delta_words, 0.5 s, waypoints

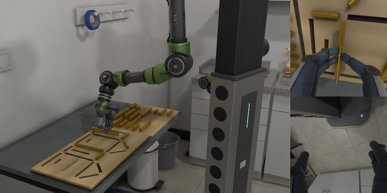R 432 680 1596, 19 96 -20, -65 28 70, 126, tips 0 -75 146, 12 74 147, -12 74 147. L -187 623 1365, 5 99 9, -44 11 -89, 3, tips 0 13 144, 12 -8 146, -12 -8 146. Base. Camera 1484, 0 32 95, 100 1 0

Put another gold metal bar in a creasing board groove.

R right 0i500500500m500500500 L right 1 down 12 away 2 tipaway 0 close 3t500475485i500520489m500523487 B500500500
